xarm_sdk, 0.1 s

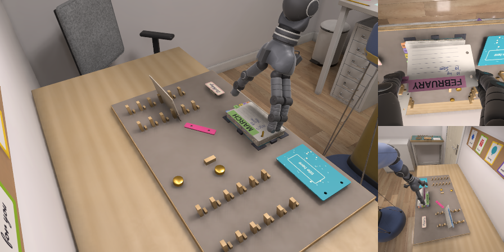R 723 -110 100, 38 3 -92, 10 99 8, 152, tips 0 -95 174, 15 82 178, -15 94 176. Base. Camera 1160 328 571, -35 -66 -67, -87 50 -3
arm.set_servo_cartesian([723.4, -110.0, 100.2, 175.3, 22.1, 172.5])
arm.set_gripper_position(850)
arm.move_thumb(0.0, -94.8, 174.0)
arm.move_index(15.2, 82.4, 178.4)
arm.move_middle(-15.2, 93.7, 176.4)
base.move(0.0, 0.0, 0.0)

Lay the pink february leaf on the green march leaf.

arm.set_servo_cartesian([739.4, -113.5, 73.5, 175.8, 16.5, 172.8])
arm.set_gripper_position(813)
arm.move_thumb(0.0, -89.9, 175.7)
arm.move_index(15.2, 74.4, 180.2)
arm.move_middle(-15.2, 94.0, 176.2)
